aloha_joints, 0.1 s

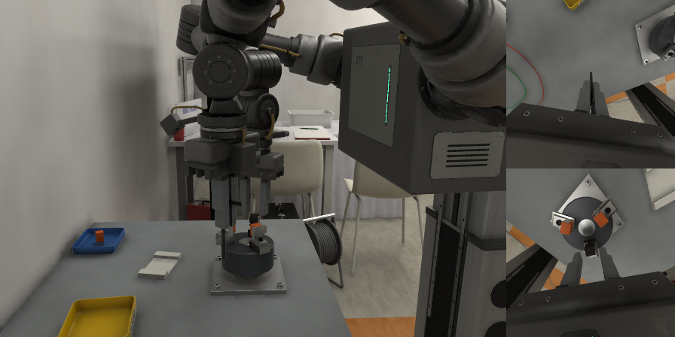R joints 105 8 -108 135 -69 -1 161, 337 -89 146, 0 0 -100, 82 -57 0, 32. L joints 117 29 -109 128 -71 15 144, 420 190 231, 0 0 -100, -70 -71 0, 4. Torso joints 724. Base. Camera 460 784 457, -13 -96 -25, -99 13 0
[2.046, 0.505, -1.905, 2.241, -1.239, 0.269, 2.505, 0.04, 1.826, 0.131, -1.880, 2.365, -1.203, -0.010, 2.803, 0.29, 0.724, 0.000, 0.000, 0.000]

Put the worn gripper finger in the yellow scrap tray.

[2.046, 0.505, -1.904, 2.242, -1.239, 0.269, 2.506, 0.00, 1.788, 0.125, -1.904, 2.349, -1.206, -0.052, 2.789, 0.29, 0.724, 0.000, 0.000, 0.000]
